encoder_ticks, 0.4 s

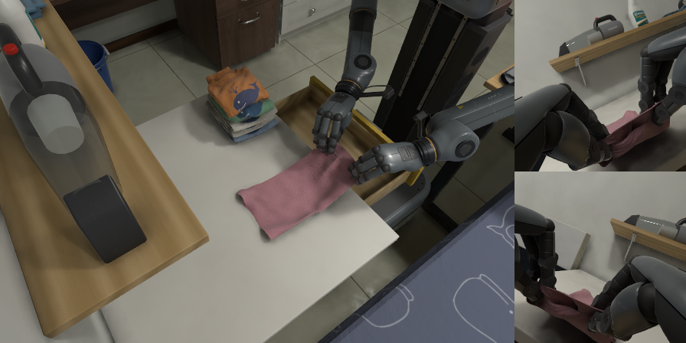R joints -19 12 -47 96 -95 -20 111, 411 77 811, 52 39 -76, 79 11 60, 0, tips 16 37 125, 24 51 125, 6 54 126, -13 48 121. L joints -37 25 -24 114 -14 5 36, 406 163 808, 52 -39 -76, -79 10 -60, 0, tips 16 -36 125, 24 -51 125, 6 -52 125, -13 -48 121. Torso joints 688. Base. Camera 879 423 1496, -34 -47 -82, -81 58 0
1832,2182,1518,3141,964,1826,3306,0,16,37,125,24,51,125,6,54,126,-13,48,121,1627,2328,1781,3350,1894,2106,2457,0,16,-36,125,24,-51,125,6,-52,125,-13,-48,121,688,0,0,2048

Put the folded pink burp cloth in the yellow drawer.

1869,2187,1450,3286,1484,1672,2839,0,20,66,113,22,34,118,6,43,121,-12,48,121,1687,2470,1747,3483,1956,1875,2569,0,20,-66,113,23,-34,118,6,-44,121,-12,-48,121,687,0,0,2048
